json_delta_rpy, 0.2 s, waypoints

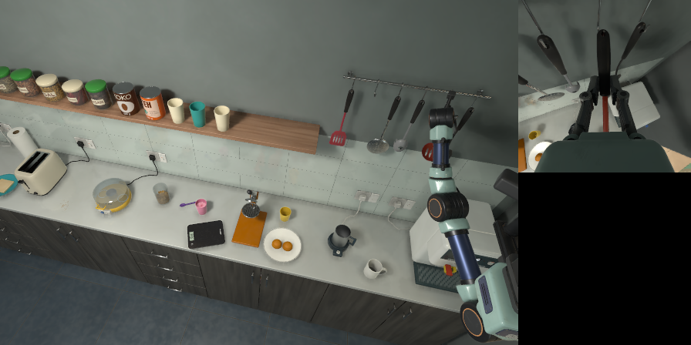R 705 118 1784, 75 -36 -56, -32 -93 18, 19. Base. Camera -451 630 2596, 64 13 -75, 23 -97 3

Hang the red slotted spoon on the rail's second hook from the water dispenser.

{"arm": {"position": {"x": 0.1, "y": -0.1, "z": -0.3}, "rotation": {"roll": 0.0, "pitch": 0.1, "yaw": 0.0}, "grip": 0.00}, "base": {"forward": -0.2, "left": 0.1, "turn_left": 0.0}}
